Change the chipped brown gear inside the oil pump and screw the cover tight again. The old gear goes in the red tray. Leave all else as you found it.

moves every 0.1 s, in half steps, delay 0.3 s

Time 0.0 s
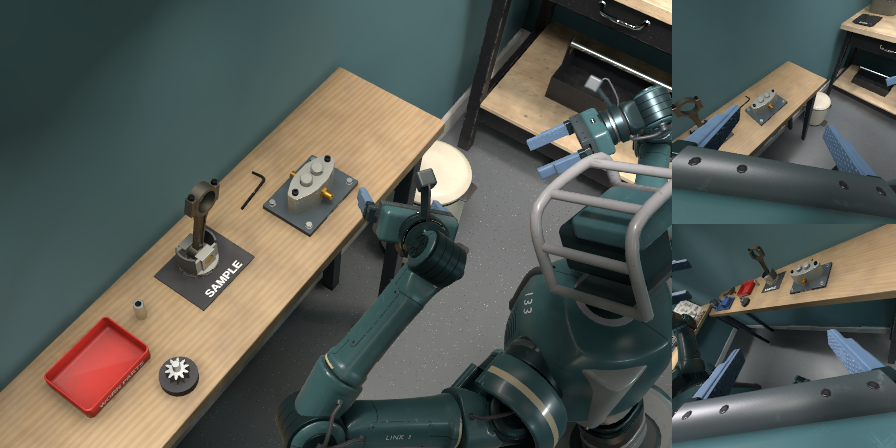C554 R604775485414548485507540591110e682807529 L538751442486553584597526500110e506772358

hold
R500496500 L500496500
R500488500e500488500 L500488500e500488500
R500476500e500476500 L500476500e500476500
R500464500e500466500 L500466500e500464500
R500454500e502454500 L500456500e500456502
R500446500e504444501 L500446500e501450504
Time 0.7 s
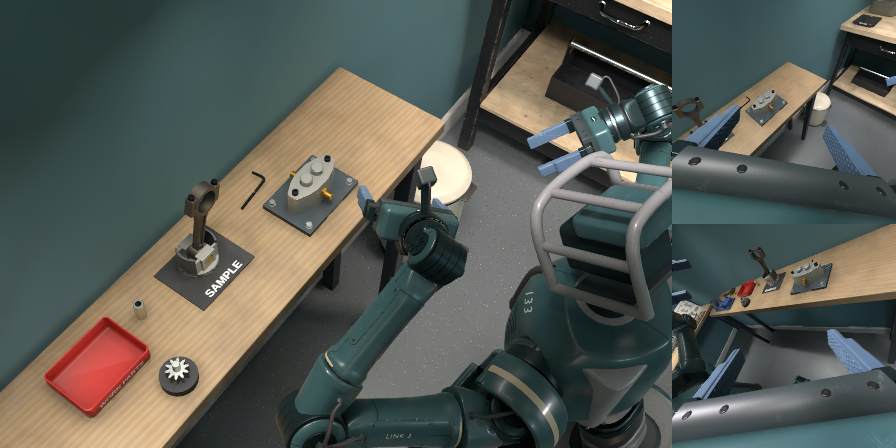C554 R604773485414548485507540591110e682806529 L538749442486553584597526500110e506772358

R500450500e502448500 L500450500e500452502
R500454500e500454500 L500456500e500456500
R500458500e500456500 L500456500e500456500
R500458500e500458500 L500456500e500458500
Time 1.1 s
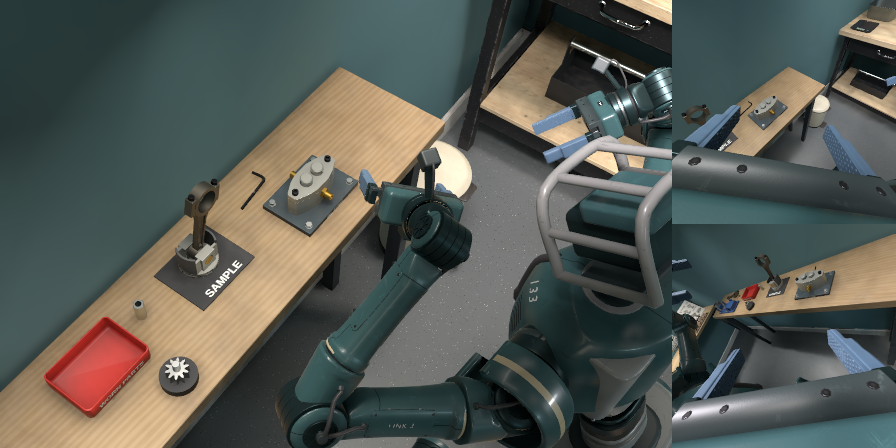C554 R604763485414548485507540591110e682796529 L538739442486553584597526500110e506762358

R500460500e500460500 L500460500e500460500
R500458500e500458500 L500460500e500460500
R500462500e498462500 L500460500e500460498
R500460500e500460500 L500458500e500458500
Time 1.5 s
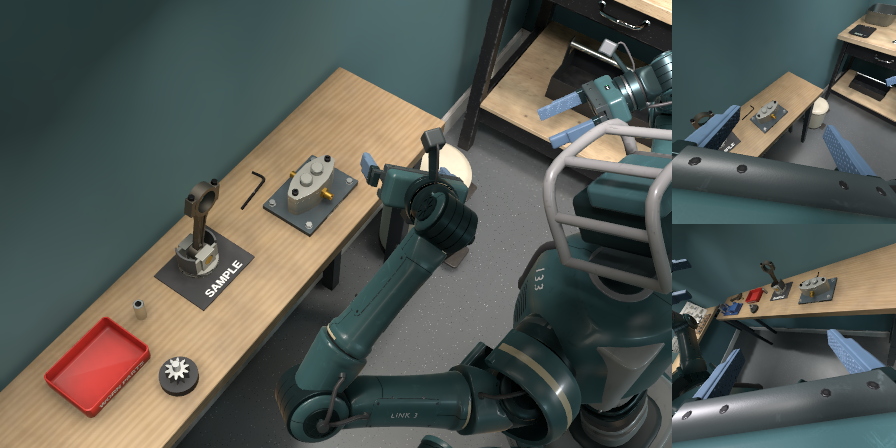C554 R604754485414548485507540591110e683787529 L538729442486553584597525500110e506753358

R500460500e500460500 L500460500e500460500
R500458500e500458500 L500460500e500460500
R500462500e500462500 L500462500e500462498
R500462500e500462500 L500462500e500462498
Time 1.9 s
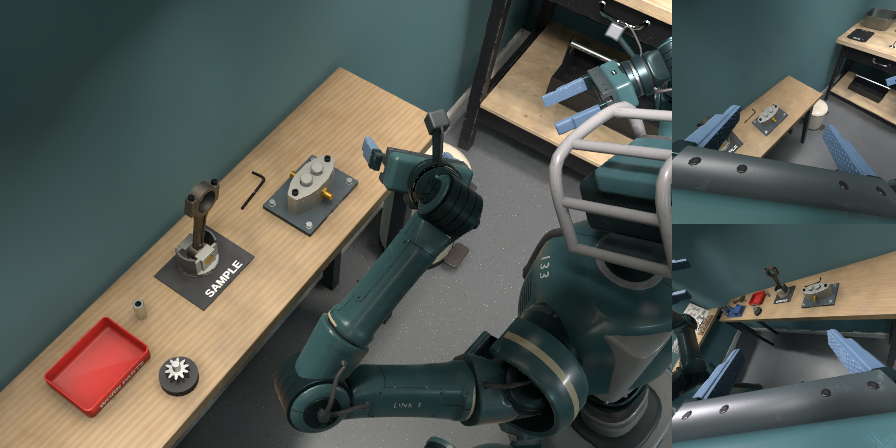C554 R604745485414548485507540591110e682778529 L538721442486553584597526500110e506744358

R500462500e500462500 L500462500e500462500
R500462500e500462500 L500462500e500462500
R500464500e498466500 L500464500e500464500
R500474500e496476499 L500474500e499468496
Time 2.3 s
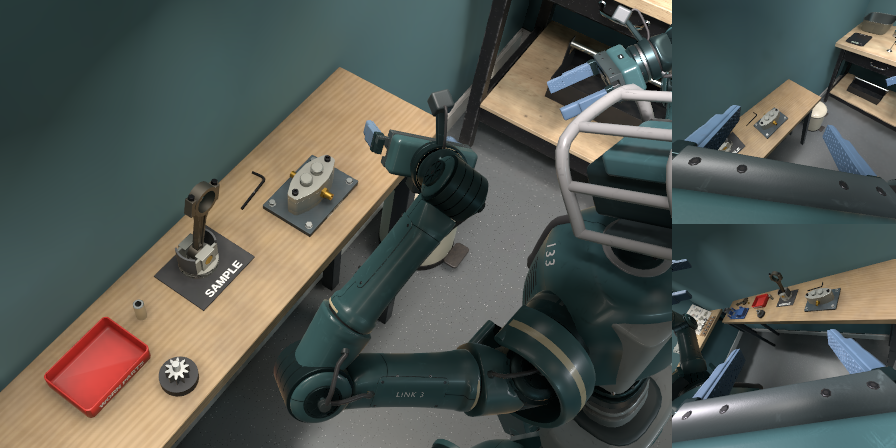C554 R604737485414548485507540591110e683770529 L538712442486553584597526500110e506736358

R498486500e496488499 L500486500e499480494
Re496494499
L500500500
hold
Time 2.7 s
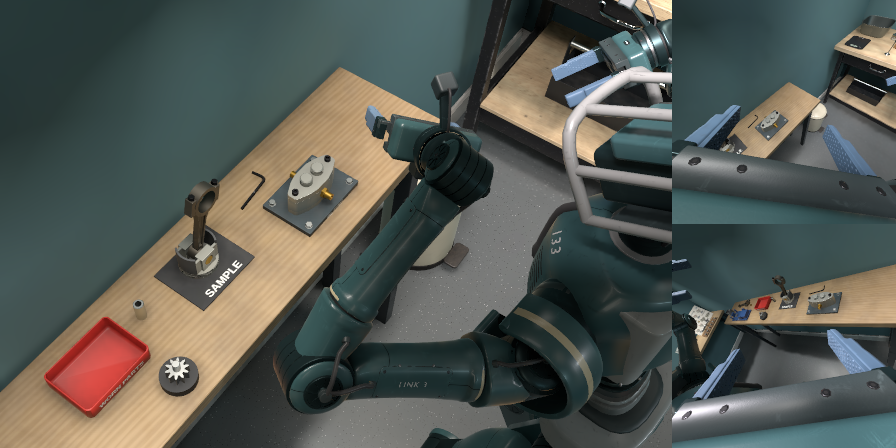C554 R604730485413548485507540591110e682763529 L538706442486553584597526501110e506728358

R502498500
hold
B502502500
B508508500
B517516500
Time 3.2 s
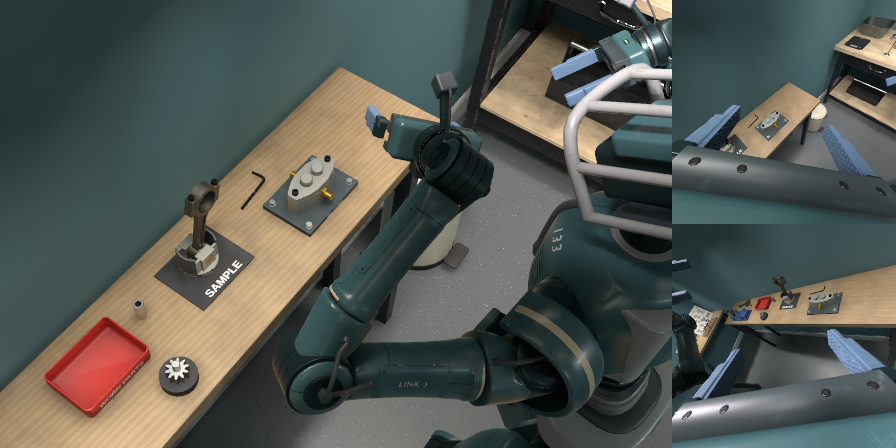C554 R604730485414548485507540591110e682762529 L538706442486553584597526500110e506727357

B526523500
B532529499
B534531499
B533531499
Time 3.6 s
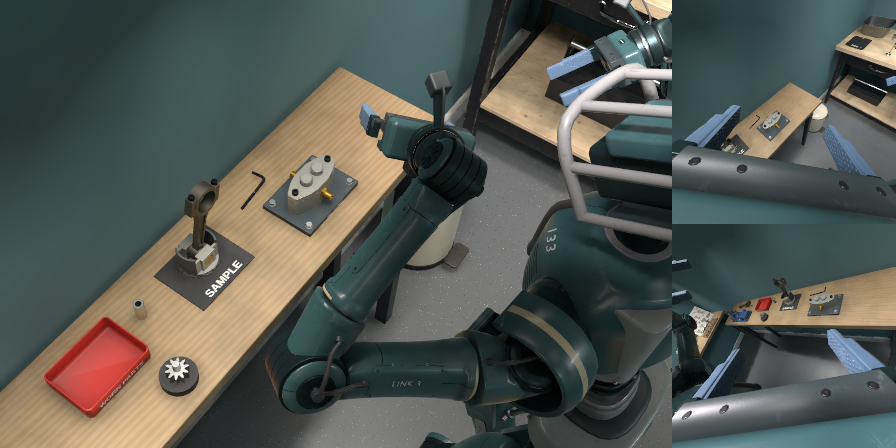C554 R600730485413548485506540591110e677762529 L535706442486553584597526501110e501727357

B530528500
B524522500
B516515500
B507506500
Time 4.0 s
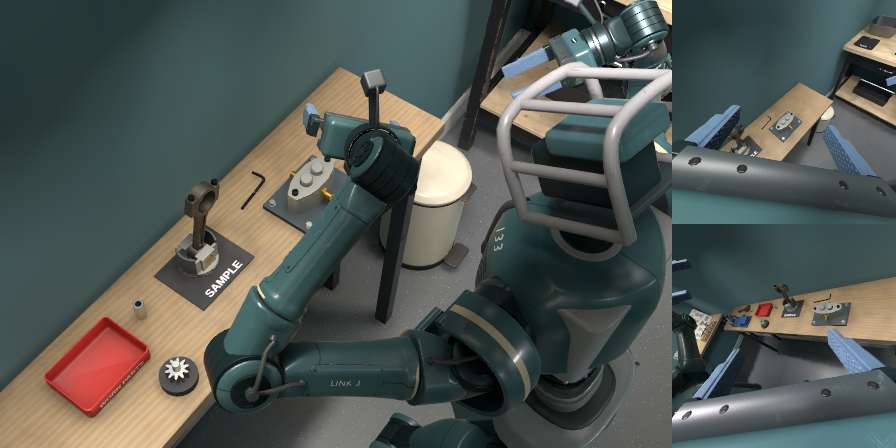C554 R581730485414548485507540591110e659762529 L515706442486553584597525500110e482727357

hold
hold
hold
hold
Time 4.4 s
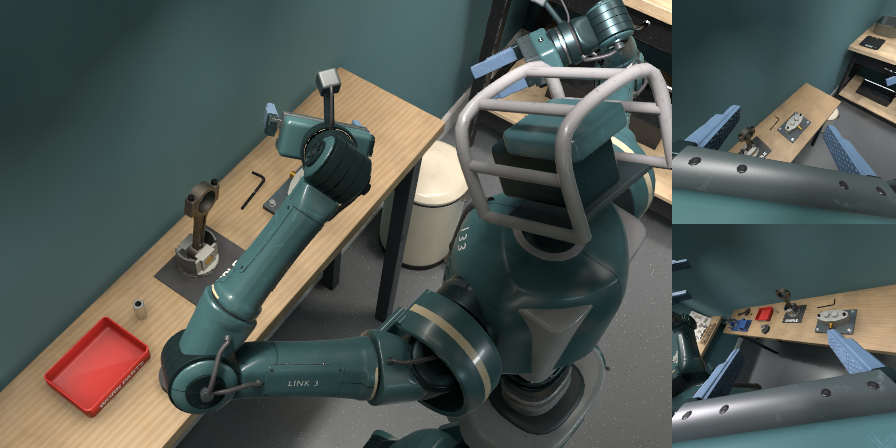C554 R570730484414548485507540591110e648762529 L504706442486553584597525500110e472727357

hold
hold
R483520509488508490492 L490524500495494495492
R463540520474518478477e506482499 L476554500492488489477
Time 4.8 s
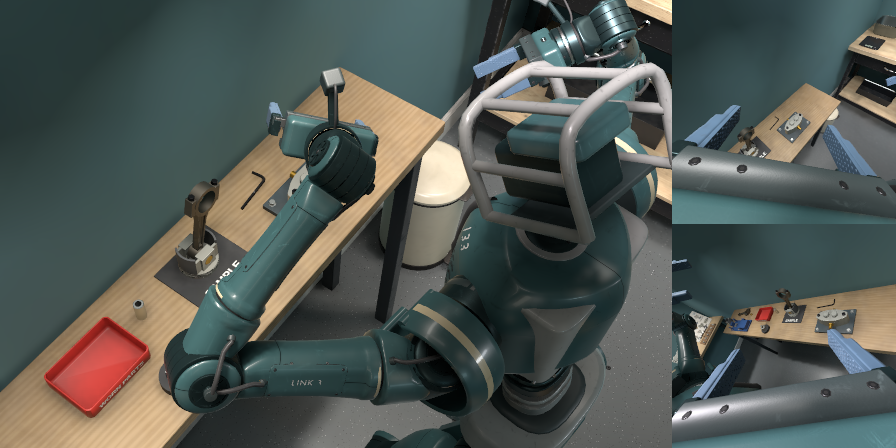C554 R571730485413548485507540591110e649762529 L505706442486553584597525500110e472727357

R442564532460532464500e469486511 L460586502487480484500
R427580538452542453471e433494523 L452606502485474480474
R422588541451550449500e415498524 L448616502482470479500
R422590541454556451474 L447618500482468479477
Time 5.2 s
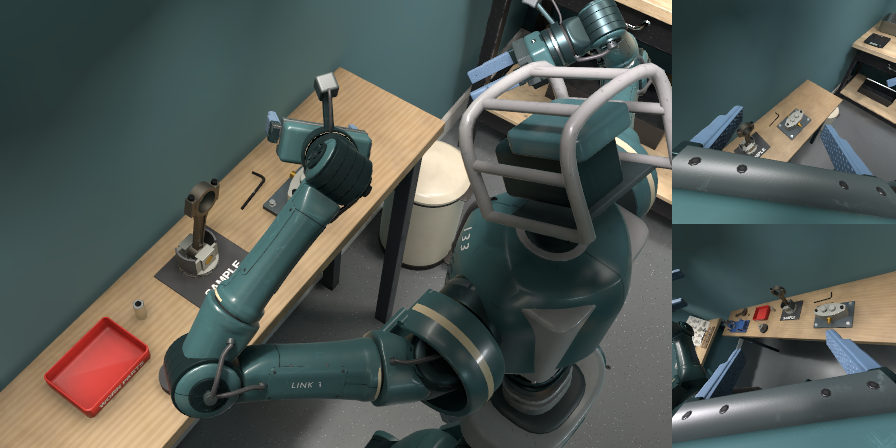C554 R567734487417553486516547587101e650761529 L503711442484556582597522504099e472730356

R422590541458560452500 L449618498483468481500
R422588543464564451477 L449616498483468482478
R422588543468568451500 L449616498483466484500
R422588543472570454478e410494494 L447618500485464484478
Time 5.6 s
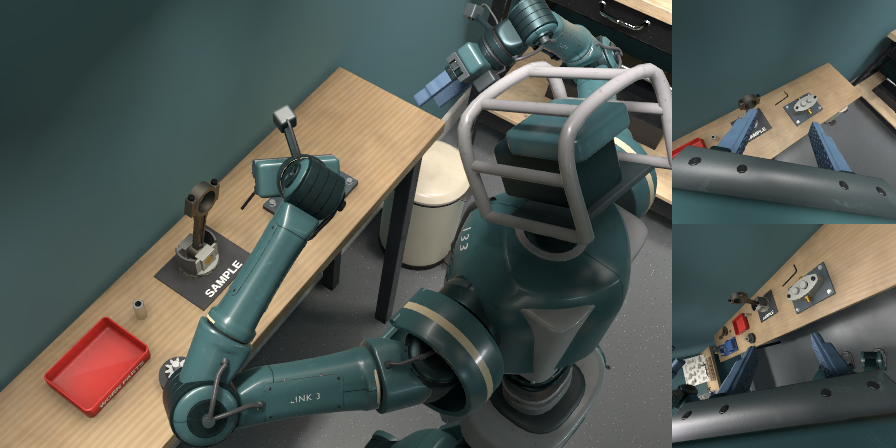C554 R551752495435575489560560553065e633760533 L492735442478568570597509523064e472739350

R424586543478572455500e418480493 L449618500485464484500
R426584542485574456488e413472488 L451614498486464486489
R424584543491576457500e408472481 L449616498486464488500
R426580542496576460500e402476471 L449612498486464490500
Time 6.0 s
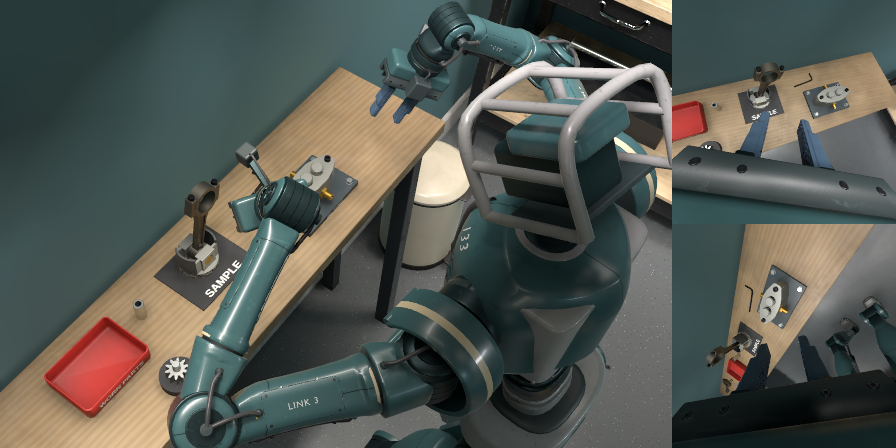C554 R535771504460592493592540502034e614761533 L481760442471578555589501546033e472747348

R441564536501562467500 L461592498489470494500
R456546525502546477500 L473566498491478495500
R476522512502526488500 L486532498496488499500
hold
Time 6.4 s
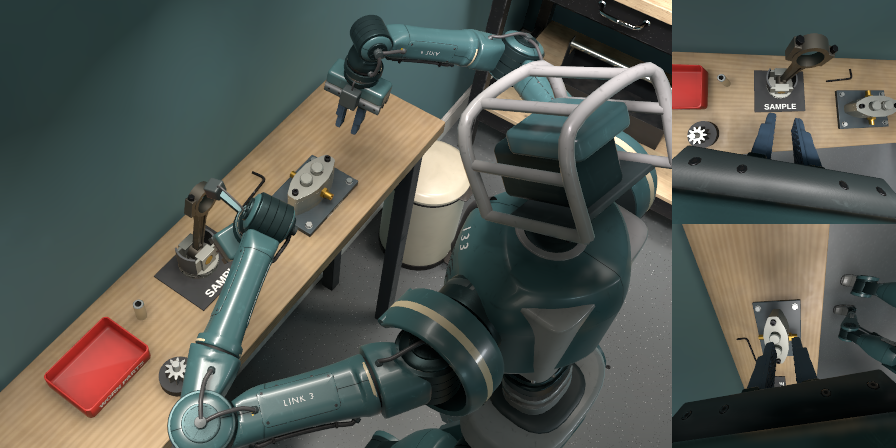C554 R519788513489599498586508450022e595756529 L471785442467586538574499567022e471754350

R500500500
hold
L500500502
hold
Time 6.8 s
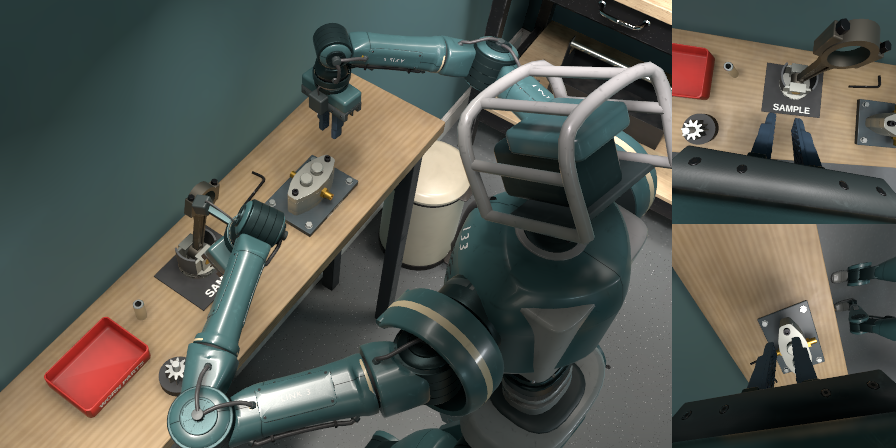C554 R513794517501600500573499432022e585756525 L467794441465588531566500575022e471757352

R497510496500504500500
R497532492500514502500
R494548491498520502500
R497552492498522500500
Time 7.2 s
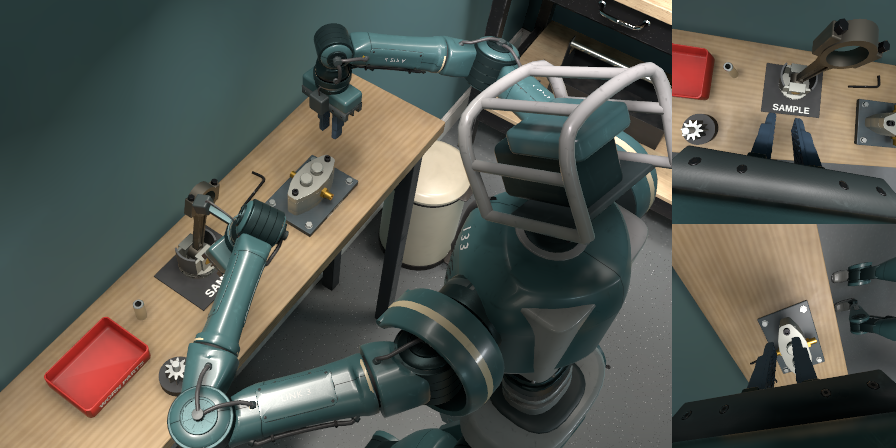C554 R513795517500600500573500432022e585756525 L467794442464588531566500575022e471757352

R497548492500522500500
R497542494500522500500
R497536496500522502500
R500532498500522502500
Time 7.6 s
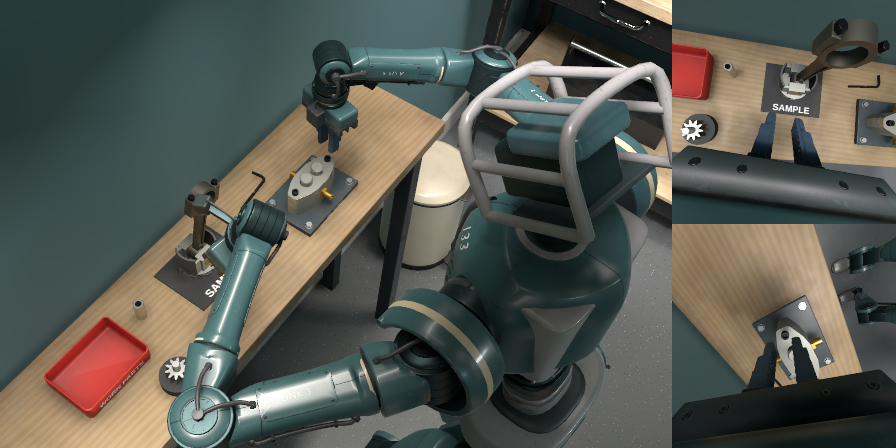C554 R512804515500600499562500422022e586760525 L467794442464588531566500575022e471757352

R500524500498518500496
R500514500
R500506500
hold
